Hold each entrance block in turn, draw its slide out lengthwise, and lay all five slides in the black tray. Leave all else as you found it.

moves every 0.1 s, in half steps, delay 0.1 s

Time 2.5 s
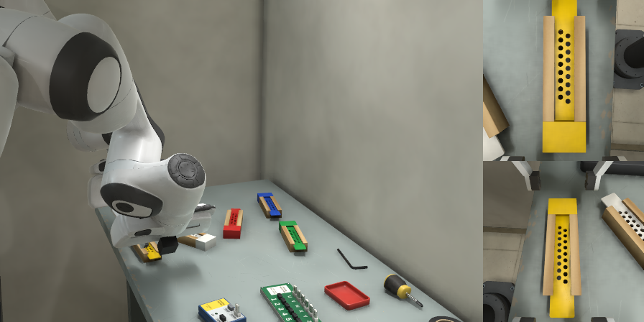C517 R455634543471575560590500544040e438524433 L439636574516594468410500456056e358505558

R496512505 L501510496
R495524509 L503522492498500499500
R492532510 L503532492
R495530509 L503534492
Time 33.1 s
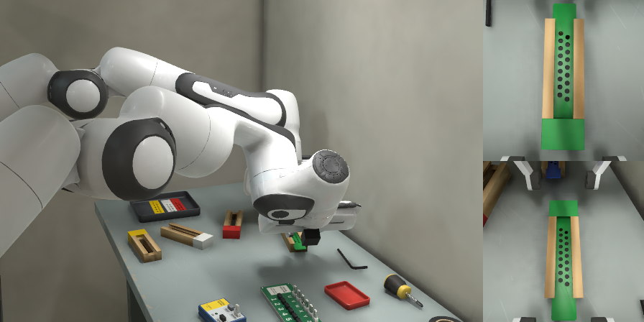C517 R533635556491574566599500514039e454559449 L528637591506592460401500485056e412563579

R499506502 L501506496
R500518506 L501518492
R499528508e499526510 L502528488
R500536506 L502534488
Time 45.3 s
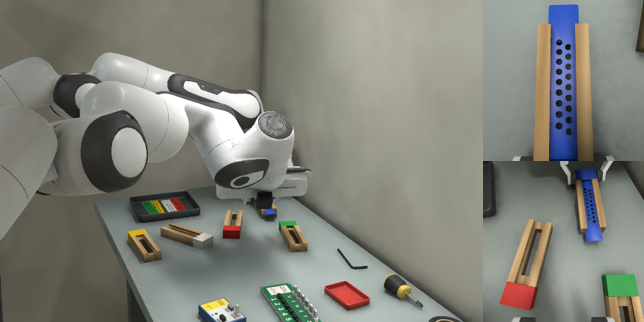C517 R510625578491578562599500514040e442561457 L513643633515589457402509483040e404568597

L487450447498504506500
L476470409499504510500
L472492397500504511500
R500500500500502500500 L475504415499504508500
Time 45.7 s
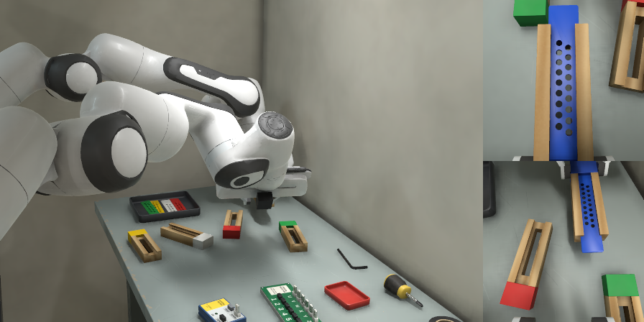C517 R510625578491578562599500514040e442562457 L510634622512589456401505484040e402554593

L481510440498504506500
R500500500 L489506464499502504500
L495502483
hold
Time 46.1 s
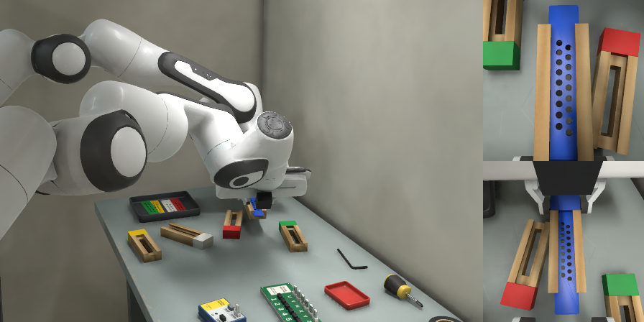C517 R510625578492578562599500513040e442561457 L506635608507589455401501486040e400545587

hold
hold
R501512503499498504500 L500500500
R500524506500498506500
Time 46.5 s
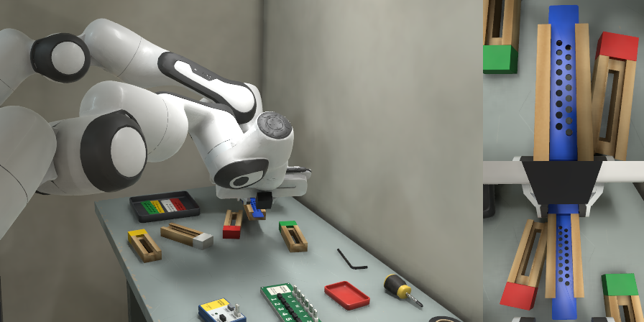C517 R510625578491578562599500513040e442561457 L506635608507589455401500486040e400544587

R502536507
R500534506501500504500
R501528504
R502522501499500502460
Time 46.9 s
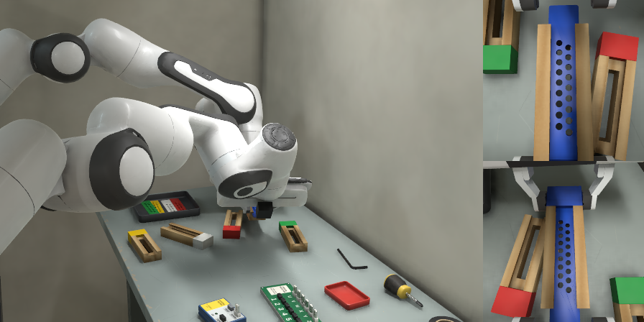C517 R510632580488578562599504514040e444568458 L506635608507589455401500486040e400544587

R497510501
hold
R500502500
hold
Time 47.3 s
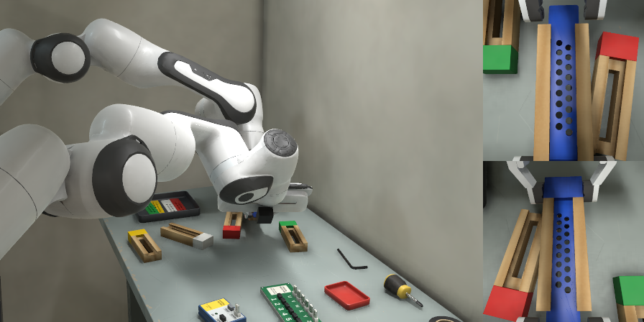C517 R510634580488578562599505514025e445571458 L506635608507589455401500486040e400544587

hold
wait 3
R501500492
R502500482
R505498468
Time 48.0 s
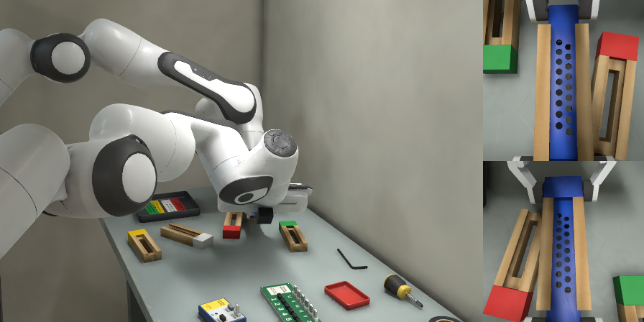C517 R510634579488578562599505514024e445570458 L506635608507589455401500486040e400544587

R507500456
R509500444
R508500439
R510498436
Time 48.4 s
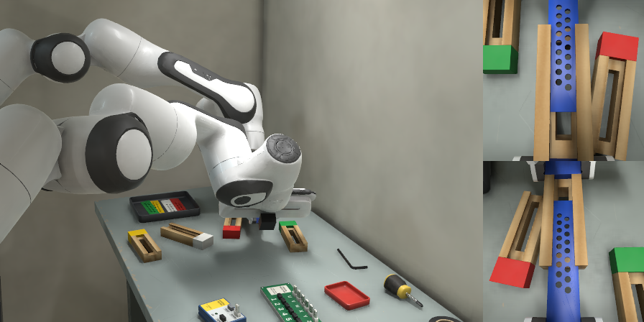C517 R511634570488577562599504514024e444559455 L506635608507589455401500486040e400544587

R509500437
R508500446
R507500456
R505500468
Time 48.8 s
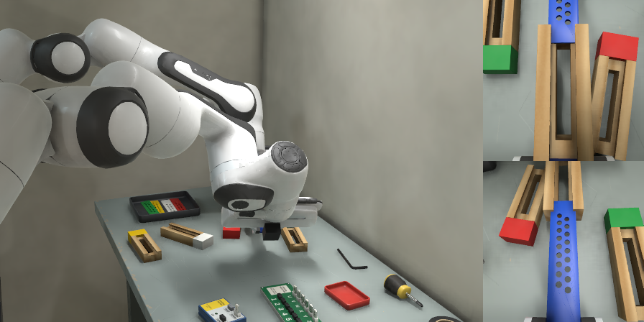C517 R513634557488577562599504514024e444548449 L506635608507589455401500486040e400544587

R502500482
R501498492
R503494497
hold
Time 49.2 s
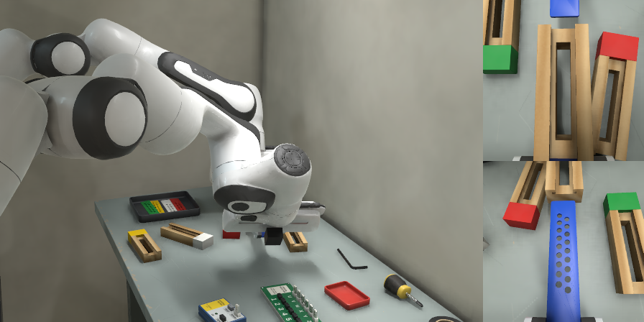C517 R514634552488578562599505514024e444545447 L506635608507589455401500486040e400544587

hold
hold
R500492500 L502500511
R497484501501500498500 L506502525
